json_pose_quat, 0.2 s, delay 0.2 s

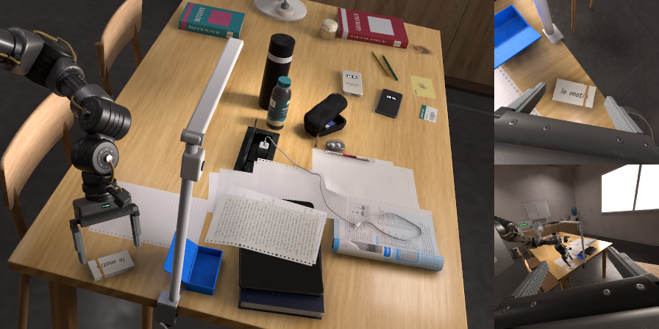R 504 -56 483, -7 100 -7, 99 8 11, 110. L 352 549 54, 44 -3 -90, -7 -100 0, 110. Camera 1160 182 1072, -58 50 -64, 55 82 15
{"right": {"position": [0.504, -0.056, 0.483], "rotation": [0.474, -0.469, -0.561, -0.491], "gripper": 0.110}, "left": {"position": [0.352, 0.549, 0.054], "rotation": [0.007, 0.974, -0.033, 0.225], "gripper": 0.110}}

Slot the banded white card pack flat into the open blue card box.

{"right": {"position": [0.504, -0.055, 0.483]}, "left": {"position": [0.358, 0.549, 0.029], "rotation": [0.008, 0.974, -0.037, 0.225]}}
